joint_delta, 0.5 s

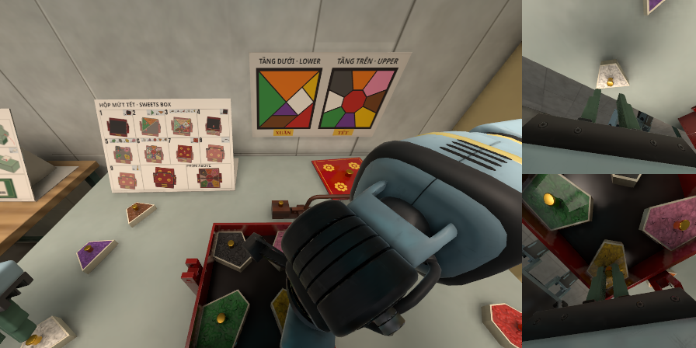R joints 133 22 -91 139 -80 84 -131, 276 -61 100, -1 0 -100, 93 -37 -1, 13. L joints 142 99 -107 138 -75 103 61, 255 394 81, -28 -9 -96, 32 -95 0, 30. Torso joints 341. Base. Head 0 41. Camera 220 0 449, 75 0 -66, 0 -100 0

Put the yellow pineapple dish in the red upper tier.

R495499495501492499502487 B500500500
